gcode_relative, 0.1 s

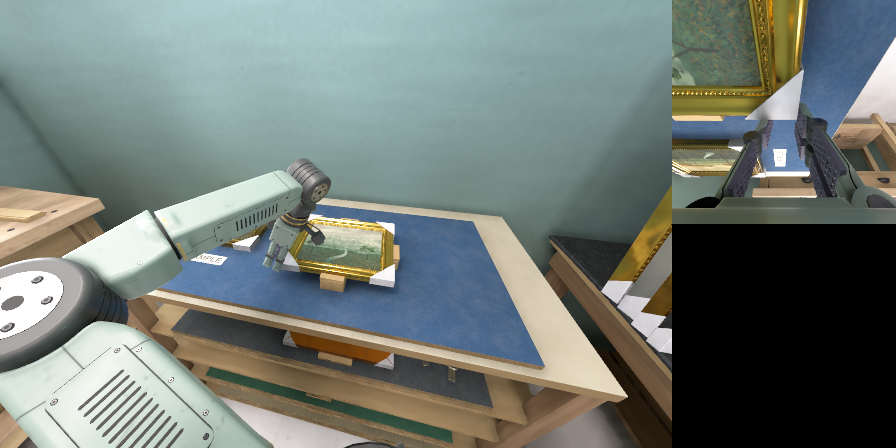R 585 329 71, -7 41 -91, -99 -16 1, 28. Base. Camera 238 32 480, 77 29 -57, 36 -93 0

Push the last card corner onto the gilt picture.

G91 G1 X-2.4 Y1.7 Z0.7 A0.0 B0.0 C0.0 S33.3
